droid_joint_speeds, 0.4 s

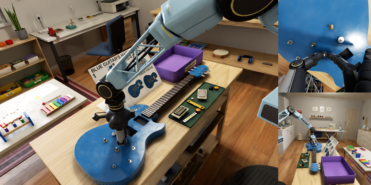R joints -72 55 -31 88 35 46 64, 519 595 75, 1 0 -100, 81 -59 1, 16, tips 0 -21 176, 30 123 158, 0 19 178, -30 124 157. Torso joints 563. Camera -12 812 698, 70 -43 -57, -59 -80 -12

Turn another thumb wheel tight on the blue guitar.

[0.25, -0.10, 0.40, 0.01, -0.43, -0.13, -1.53, 0.89, 0.000, 0.000, 0.000, 0.000, 0.000, 0.000, 0.000, 0.000, 0.000, 0.000, 0.000, 0.000, 0.001]
